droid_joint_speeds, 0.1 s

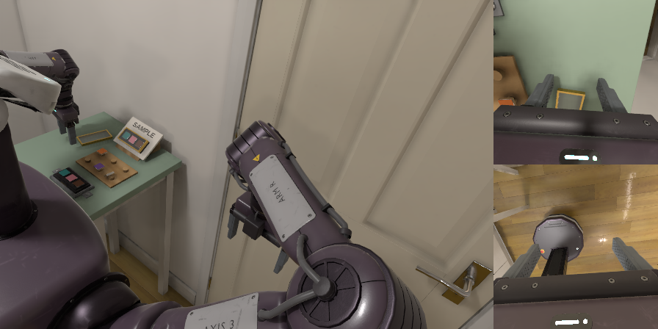R joints -20 139 45 122 -73 45 157, 390 -210 1097, 0 0 -100, 0 -100 0, 110. L joints -50 120 16 64 -62 33 82, 455 617 900, 0 0 -100, 12 99 0, 65. Torso joints 688. Base. Camera -35 -396 1663, 68 40 -61, 60 -78 17

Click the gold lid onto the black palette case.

[-0.03, 0.00, -0.03, -0.04, 0.01, -0.01, -0.04, 0.00, -0.88, 0.78, 0.30, -0.81, 0.23, 0.74, 0.10, 0.41, 0.000, 0.000, 0.000, 0.00]
